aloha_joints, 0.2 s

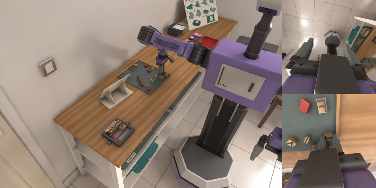R joints 128 64 -88 117 106 -59 -77, -107 -545 36, 0 1 -100, -100 -5 0, 24. L joints 146 8 26 56 19 -117 55, 573 191 469, 0 0 -100, 0 -100 0, 94. Torso joints 780. Base. Camera 1018 36 1033, -58 -40 -71, -57 82 0
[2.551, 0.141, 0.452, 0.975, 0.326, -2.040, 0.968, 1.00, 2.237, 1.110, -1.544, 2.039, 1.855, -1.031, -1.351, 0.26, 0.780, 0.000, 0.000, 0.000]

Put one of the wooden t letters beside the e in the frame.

[2.551, 0.141, 0.452, 0.975, 0.326, -2.040, 0.967, 1.00, 2.235, 1.084, -1.567, 2.057, 1.848, -1.058, -1.334, 0.20, 0.780, 0.000, 0.000, 0.000]
